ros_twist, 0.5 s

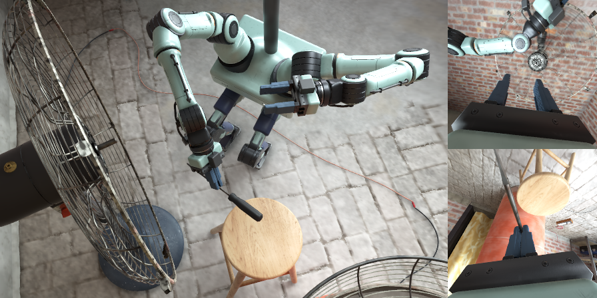R 460 121 732, 33 52 -79, -94 18 -27, 5. L 272 162 978, 62 -78 0, 78 62 8, 50. Camera 762 321 1775, -36 -21 -91, -51 86 1

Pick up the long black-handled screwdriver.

right_twist: {linear: {x: -0.047, y: -0.099, z: 0.194}, angular: {x: -0.03, y: -0.29, z: 0.62}}
right_gripper: {position: 0.000}
left_twist: {linear: {x: 0.000, y: 0.000, z: 0.000}, angular: {x: 0.00, y: 0.00, z: 0.00}}
left_gripper: {position: 0.050}
